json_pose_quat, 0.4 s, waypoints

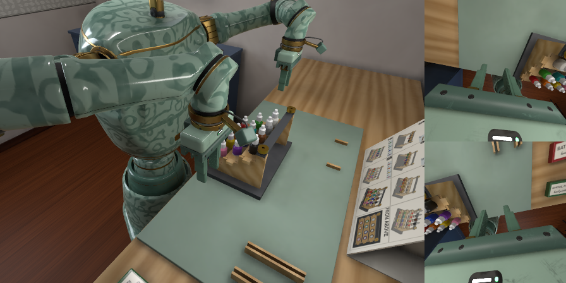R 431 -236 988, 0 0 -100, 0 -100 0, 36. L 429 245 987, 0 0 -100, 1 -100 0, 36. Base. Camera 621 -536 1347, -40 67 -63, 85 53 2
{"right": {"position": [0.431, -0.236, 0.988], "rotation": [0.001, 1.000, 0.002, 0.000], "gripper": 0.036}, "left": {"position": [0.429, 0.245, 0.987], "rotation": [0.001, 1.000, 0.003, -0.002], "gripper": 0.036}, "base": [0.000, 0.000, 0.000]}

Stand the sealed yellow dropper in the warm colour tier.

{"done": true}
